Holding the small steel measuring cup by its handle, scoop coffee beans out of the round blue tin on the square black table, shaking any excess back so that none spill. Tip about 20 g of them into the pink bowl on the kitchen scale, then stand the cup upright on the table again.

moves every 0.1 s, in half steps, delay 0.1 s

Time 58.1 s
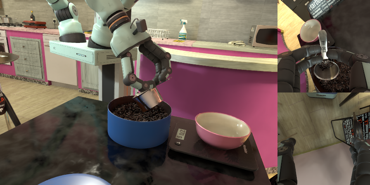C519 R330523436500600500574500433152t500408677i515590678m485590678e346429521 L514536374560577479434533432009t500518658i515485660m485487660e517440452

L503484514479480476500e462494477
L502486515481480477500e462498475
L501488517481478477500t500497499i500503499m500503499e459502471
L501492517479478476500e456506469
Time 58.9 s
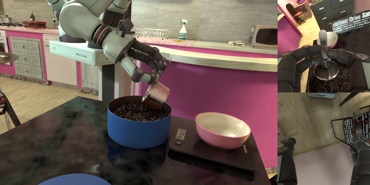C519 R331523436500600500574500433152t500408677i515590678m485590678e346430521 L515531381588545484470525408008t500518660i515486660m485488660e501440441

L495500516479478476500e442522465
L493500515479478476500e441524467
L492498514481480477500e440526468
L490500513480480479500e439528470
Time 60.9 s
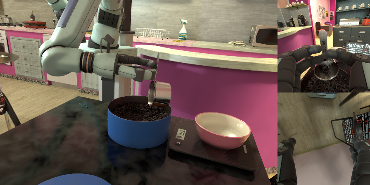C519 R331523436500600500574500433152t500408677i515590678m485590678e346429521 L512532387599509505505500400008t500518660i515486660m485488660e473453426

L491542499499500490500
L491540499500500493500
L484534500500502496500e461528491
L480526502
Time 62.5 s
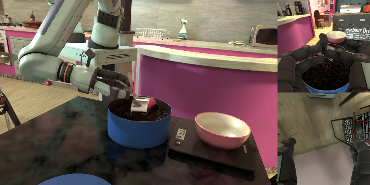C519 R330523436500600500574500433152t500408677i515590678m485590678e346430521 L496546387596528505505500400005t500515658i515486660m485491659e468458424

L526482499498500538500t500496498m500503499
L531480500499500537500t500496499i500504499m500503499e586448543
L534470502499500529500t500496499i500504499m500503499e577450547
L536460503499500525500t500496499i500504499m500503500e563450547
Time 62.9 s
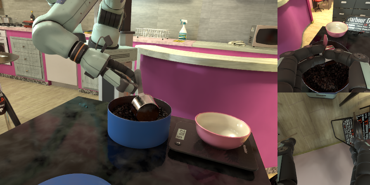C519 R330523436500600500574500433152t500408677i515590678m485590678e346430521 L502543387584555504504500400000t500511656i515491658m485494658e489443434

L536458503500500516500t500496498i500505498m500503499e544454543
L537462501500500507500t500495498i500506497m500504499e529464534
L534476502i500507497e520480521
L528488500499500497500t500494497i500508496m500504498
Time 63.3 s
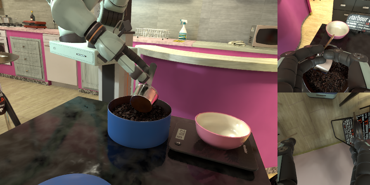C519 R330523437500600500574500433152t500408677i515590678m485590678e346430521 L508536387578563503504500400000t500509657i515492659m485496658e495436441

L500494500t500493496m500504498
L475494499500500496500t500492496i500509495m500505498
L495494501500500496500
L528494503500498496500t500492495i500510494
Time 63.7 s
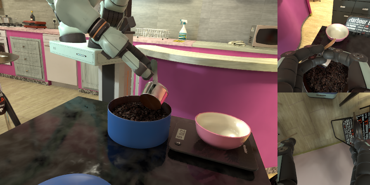C519 R331523436500600500574500433152t500408677i515590678m485590678e346429521 L509534387579561503504500400000t500509657i515492660m485497658e495435441

L515494502500498496500t500491495i500511494m500506497
L482494499500500496500i500512493
L494494499500502496500t500490494
L527494502500500496500t500489493i500513492m500507496e514502504
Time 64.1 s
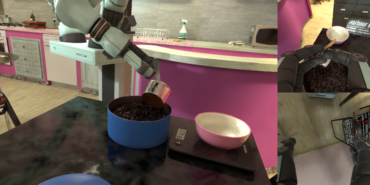C519 R331523436500600500574500433152t500408677i515590678m485590678e346429521 L510533387581559504505500400000t500509658i515492660m485498658e494435441

L515496502500500496500
L479496499500500496500
L479496499
L506496501
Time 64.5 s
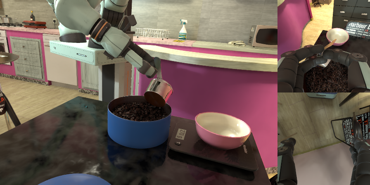C519 R331523436500600500574500433152t500408677i515590678m485590678e346429521 L510531387583556504504500400000t500509658i515492660m485499658e493436440

L518498501
hold
Li500514491m500507496
hold
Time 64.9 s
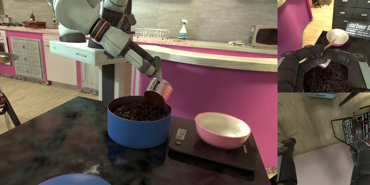C519 R331523436500600500574500433152t500408677i515590678m485590678e346429521 L513531387583556504504500400000t500509658i515492660m485499658e494435441

hold
hold
hold
hold
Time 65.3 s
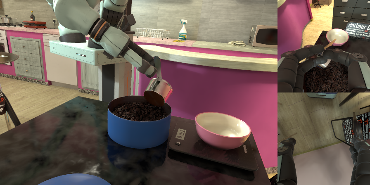C519 R331523436500600500574500433152t500408677i515590678m485590678e346429521 L512531387583556504504500400000t500509658i515492660m485499658e494435441

hold
L498500499
L497500498502502497500
L491502495506504494500
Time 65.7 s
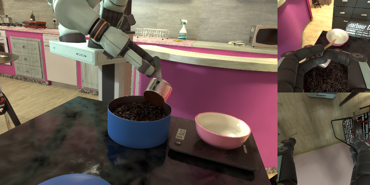C519 R331523436500600500574500433152t500408677i515590678m485590678e346429521 L512531387583556504504500400000t500509658i515492660m485499658e494435441

L485502491510504492500
L476504486511506490500
L469506481512508488500e471532471
L463508480513508487500e465538469
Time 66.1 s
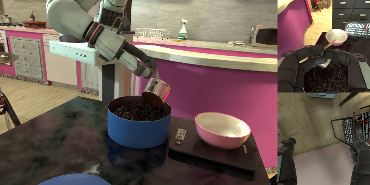C519 R331523436500600500574500433152t500408677i515590678m485590678e346429521 L509532385586551504501506400000t500509658i515492660m485499658e490439437

L458510477514508485500e457540467
L456514476514508485500
L457516479517510484500
L459520480517510484500
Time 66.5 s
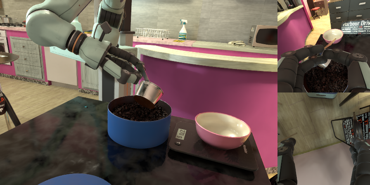C519 R330523436500600500574500433152t500408677i515590678m485590678e346429521 L501534381591542504497516401000t500509658i515492660m485499658e481447430

L459520480517510484500t500489494i500515490
L460524481518510483500
L464528483518512483500e452556478
L467534485518512483500e456560480
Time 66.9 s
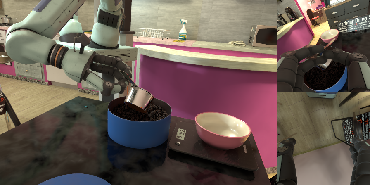C519 R331523436500600500574500433152t500408677i515590678m485590678e346429521 L493538376595531502492529405000t500509658i515492660m485499658e470457424

L471536487518512483500e449556483
L472536488519512481500e442550488
L475534492519512481500e447550491
L479532492520512482500e452546494
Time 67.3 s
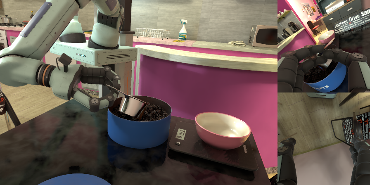C519 R331523436500600500574500433152t500408677i515590678m485590678e346429521 L486545373598518497490543410000t500509658i515492660m485499658e459469421

L483528494519512484500e454538498
L483522497518512483500e455532501
L485520498517510484500e457530502
L488516497515508486500
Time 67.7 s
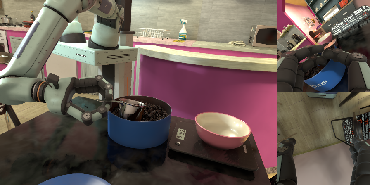C519 R331523436500600500574500433152t500408677i515590678m485590678e346430521 L482551371599506491489557418000t500509658i515492660m485499658e449477420

L491514499512508488500
L495510501507506492500
L497506501505504496500
hold
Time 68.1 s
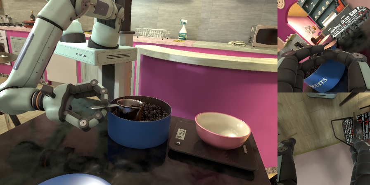C519 R330523436500600500574500433152t500408677i515590678m485590678e346429521 L480554371599498485490565424000t500509658i515492660m485499658e444482421

Lt500489494i500516489
L499500502
hold
hold
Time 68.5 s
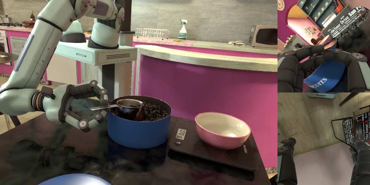C519 R330523436500600500574500433152t500408677i515590678m485590678e346429521 L480554371599498485490565425000t500509658i515492660m485499658e444483421

Lt500492496i500512492m500505497
Lt500497499i500504498m500502499
Lt500501500i500499500m500499500
hold
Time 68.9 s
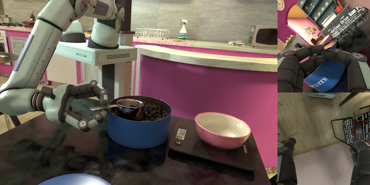C519 R330523436500600500574500433152t500408677i515590678m485590678e346429521 L480554371599498485490565425000t500509659i515492660m485498659e444483421

Lt500501500i500498500
Lt500503500i500497500m500496500
Lt500506500i500494500m500490501
Lt500510501i500491500m500487501
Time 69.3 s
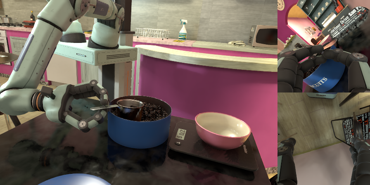C519 R330523436500600500574500433152t500408677i515590678m485590678e346429521 L480554371599498485490565425000t500511659i515490660m485496659e444483421

Lt500511500i500489500m500486501
Lt500509500i500491500m500488501
hold
Li500498500m500496500
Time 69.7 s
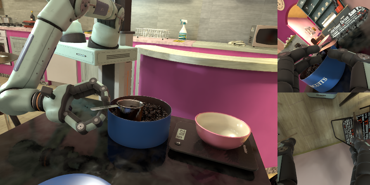C519 R330523436500600500574500433152t500408677i515590678m485590678e346429521 L480554371599498485490565425019t500522659i515480660m485481660e444483421

hold
hold
hold
hold
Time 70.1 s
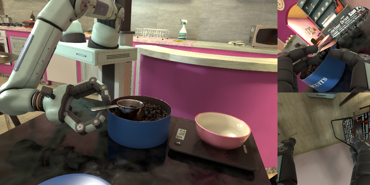C519 R330523436500600500574500433152t500408677i515590678m485590678e346429521 L480554371599498485490565425024t500525659i515478660m485478660e444483421

Lt500502503i500497503m500497503
Lt500515513i500483513m500483513
Lt500537520i500458520m500458520
Lt500554515i500445515m500445515
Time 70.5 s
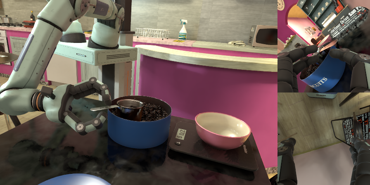C519 R330523436500600500574500433152t500408677i515590678m485590678e346429521 L480554371599498485490565425033t500528663i515473665m485473665e444483421

Lt500551505i500451505m500451505
Li500471498
Lt500515497i500486497m500486497
Lm500495499
